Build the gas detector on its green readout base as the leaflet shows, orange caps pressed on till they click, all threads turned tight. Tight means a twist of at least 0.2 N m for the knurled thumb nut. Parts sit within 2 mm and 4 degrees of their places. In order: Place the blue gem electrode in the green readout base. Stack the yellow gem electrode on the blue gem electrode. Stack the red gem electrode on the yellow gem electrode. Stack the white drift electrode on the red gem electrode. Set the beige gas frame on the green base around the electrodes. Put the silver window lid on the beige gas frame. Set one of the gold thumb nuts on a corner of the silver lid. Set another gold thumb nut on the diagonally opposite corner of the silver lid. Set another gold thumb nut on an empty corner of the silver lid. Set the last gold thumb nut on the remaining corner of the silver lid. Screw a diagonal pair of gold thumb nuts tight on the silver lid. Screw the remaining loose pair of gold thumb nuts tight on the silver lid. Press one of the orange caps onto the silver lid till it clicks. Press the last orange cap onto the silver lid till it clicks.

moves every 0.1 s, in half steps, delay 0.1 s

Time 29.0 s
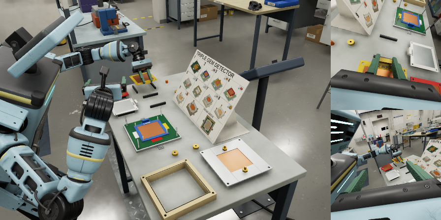C533 R443602465491510599600501509110e416657375 L471664581536564432411501453033e375638626

L524496427502464499500
L522500428500462500500
L522500428500462500500
L522500428500462500500
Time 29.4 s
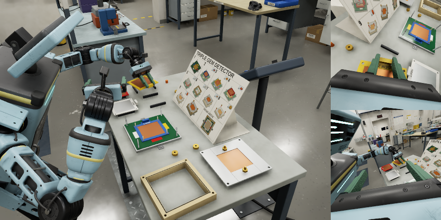C533 R443602465491510599600501509110e416657375 L476663566553565445428501431033e377638625

L523500430500462500500
L521498431500462500500e551498472
L521500431500462500500
L522500433500462500500
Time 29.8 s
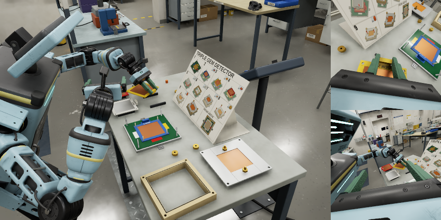C533 R443602465491510599600501509110e416657375 L481663550567564462450501414033e388638619

L521500431500460500500
L521498431500460500500
L520498434500462500500e574508422
L519500432500462500500e574504413
